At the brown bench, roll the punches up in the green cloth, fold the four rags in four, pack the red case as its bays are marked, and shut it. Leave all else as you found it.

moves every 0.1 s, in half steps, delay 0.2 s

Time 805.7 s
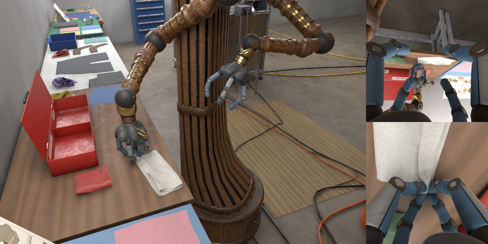C531 R440681489500600500400500500004t500487675i512501673m500511673r490499672e463581586 L537636530452582469587540471099t500560679i560500679m500440679r440500679e668591589

hold
R499498502
hold
R501498503
R504488501
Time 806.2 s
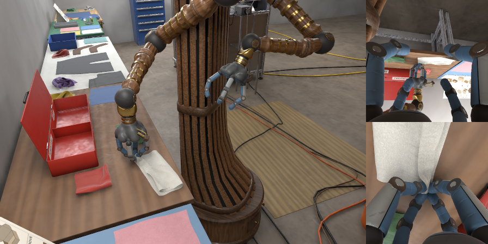C531 R440681488500600500400500500004t500487675i512501673m500511673r490499672e463582586 L537636530452582469587540471099t500560679i560500679m500440679r440500679e668591589

R504476501
R504470501
R506472502
R506472500
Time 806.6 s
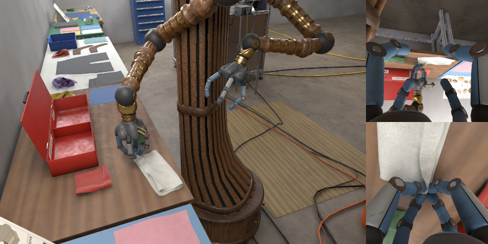C531 R441678488500600500400500500004t500487675i512500673m500511673r490499672e463581586 L537636530452582469587540471099t500560679i560500679m500440679r440500679e668591589

R506472500
R506472500e486478503
R506474502e480470501
R504484501e485480499
